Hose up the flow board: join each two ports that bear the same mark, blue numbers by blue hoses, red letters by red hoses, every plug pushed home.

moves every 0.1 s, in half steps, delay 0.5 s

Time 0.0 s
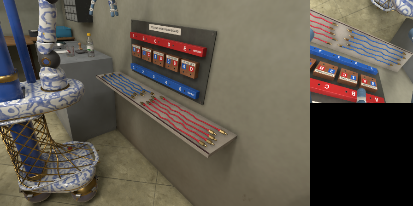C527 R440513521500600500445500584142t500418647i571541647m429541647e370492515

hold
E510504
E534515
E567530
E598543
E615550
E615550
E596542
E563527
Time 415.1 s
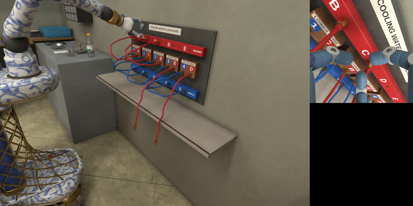C527 R483538555572541556570454445028t500478632i519511632m480511632e387490460

B500451500
B501454500
B501459500
B500465500
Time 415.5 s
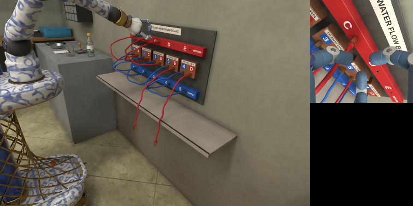C527 R499538536572542556570454445028t500478632i519511632m480511632e405490439

R497498501 B500472500
B500479500
B500486500
hold
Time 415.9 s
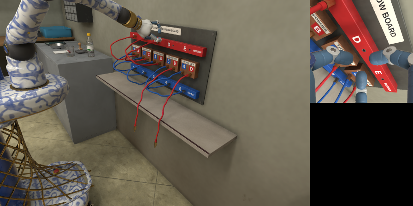C527 R513538519572542556570454445028t500478632i519511632m480511632e417490423

hold
hold
hold
hold
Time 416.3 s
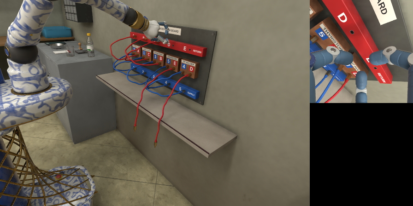C527 R519538511572541556570454445028t500478632i519511632m480511632e423489416

R492500493497496498500t500496500i504502500m497502500
R482502483493490496500
R473504468488484493500
R464506458483478490500
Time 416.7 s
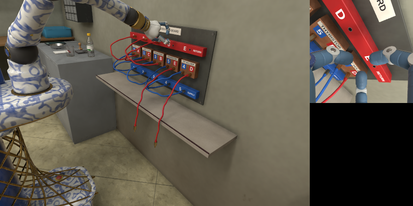C527 R520538510572541556570454445028t500478632i519511632m480511632e424489415

R457508454479476488500
R454508452478474490500
R453508449478472490500
R453510449478472490500
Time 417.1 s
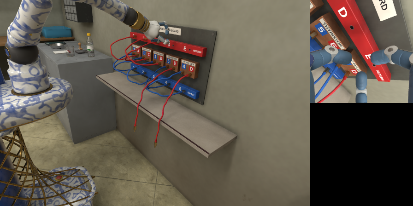C527 R518538508570542557571452448033t500475632i521512632m479512632e422488414

R455512450478472490500
R456514453478472487500
R456518453478472487500
R458522452478472490500e468490495
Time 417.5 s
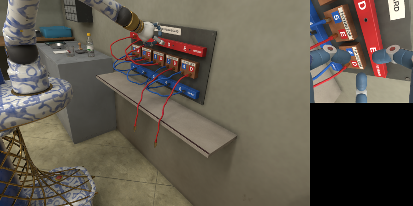C527 R508540497563545564573438472036t500474632i522513632m478513632e408480410

R461532456480472491500e477494496
R463540457478472490500e487502487
R464550458478470490500
R468562463479470492500
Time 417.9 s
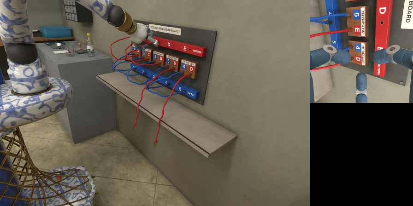C527 R499542488555549567570429495036t500474632i523513632m477513632e400478407

R475578467479472492500
R481592473481474493500
R490600482484478495500
R496602491486482496500
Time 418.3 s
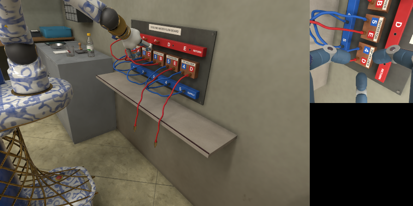C527 R490549478546556569562424520036t500474632i523513632m477513632e395477404

R499602495487482499500
R499602495487482499500
R500604493488484497500
R501602494488486497500
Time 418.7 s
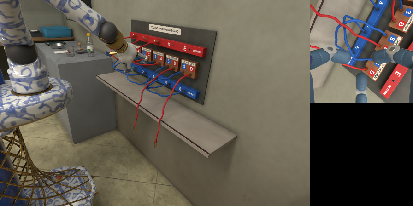C527 R484566471535563569549425543036t500474632i523513632m477513632e399483398

R500602496487484499500
R500602496487484499500
R499602495488484497500
R500602493488484497500
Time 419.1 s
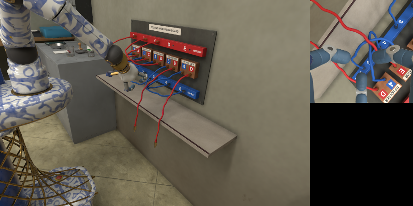C527 R483592469526569568539429558036t500474632i523513632m477513632e415499392

R501604494488484497500
R500602496488484497500
R500596496488486497500
R500588496490486497500
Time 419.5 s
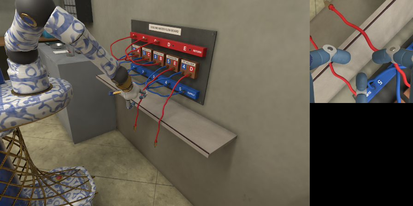C527 R483616468519574564530433568036t500474632i523513632m477513632e427512392

R499566497492490498500
R499542497494494499500
R500520500
hold
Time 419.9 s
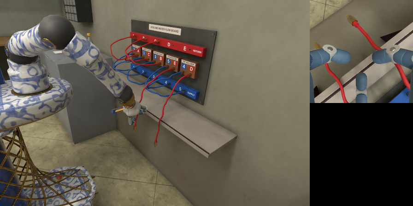C527 R483636466513578561521438576036t500474632i523513632m477513632e434524395

hold
hold
R498506508498494503500e513498521
R497514517497488505500
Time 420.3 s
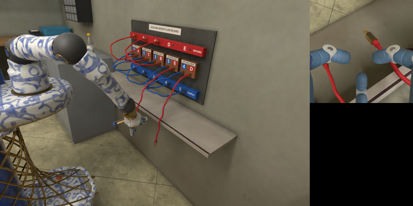C527 R483652466509582557513442580036t500474632i523513632m477513632e440535398

R497522528495480509500
R495528536494472510500
R495532544494472510500
R494532543495476509500
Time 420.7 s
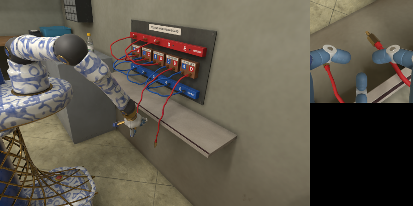C527 R483652466509582557513443581036t500474632i523513632m477513632e441535400

R494524538497486505500
R496516530
R499508518
R500502504500500500500
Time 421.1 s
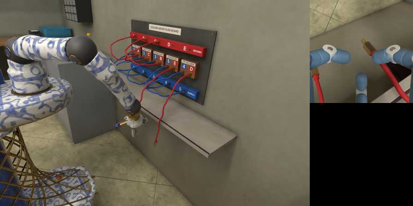C527 R481658473494584554502446584036t500474632i523513632m477513632e447540412

hold
hold
R498500499500502500500t500504500i498499500m502499500
Rt500506500i496498500m504498500
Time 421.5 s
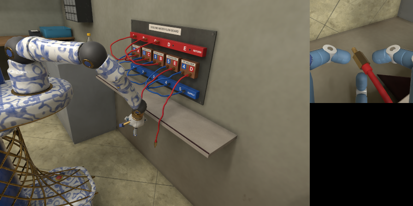C527 R480663480486584552497447585036t500474632i523513632m477513632e450543418

hold
Rt500504500i496498500m504497500
Ri496498500m504497500
Rt500502500i496498500m504497500
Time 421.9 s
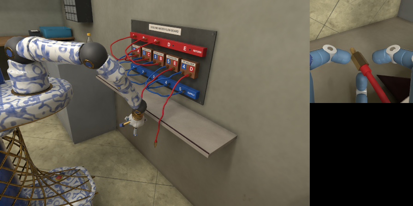C527 R480663480486584552497447585036t500474632i523513632m477513632e450544419

Rt500503500i496498500m504498500
Rt500503500i496498500m504498500
Rt500504500i496498500m504498500
Rt500499500i499500500m501500500
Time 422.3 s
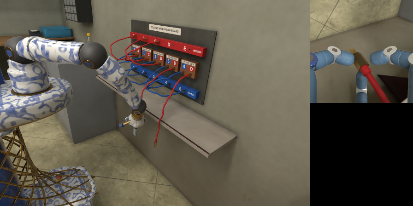C527 R479663480486584552498448585026t500480632i519511632m481511632e450544418

Rt500504497i493496495m508496495
R499496497498498499500t500509493i486492488m514492488
R501486494497496494500t500513491i482489484m518490484
R503470488497494485500i483490486m517492486
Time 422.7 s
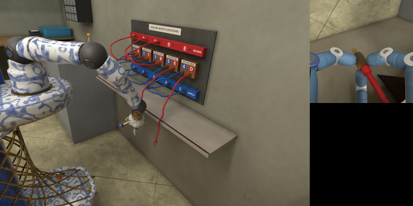C527 R479663480486584552498448585018t500483633i515508633m485508633e450544418

R507450481497490477500i484491488m516493488
R508432479496486472500
R508418482495484469500
R509406484493484468500
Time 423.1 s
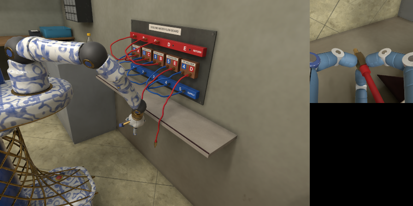C527 R479663480486585551497448585013t500485631i513507631m488506631e450543418

R509402484493484468500
R511402485493484468500
R511402485495484469500
R511402485495484469500
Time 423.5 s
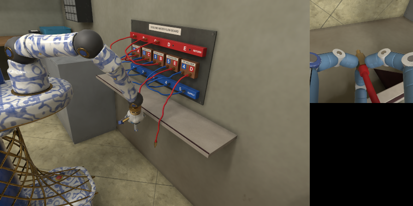C527 R481653476497588548482452586011t500486631i512507630m488506630e447531415

R513404487493484468500
R514410492493484468500
R518418497495484469500
R525424501495484469500
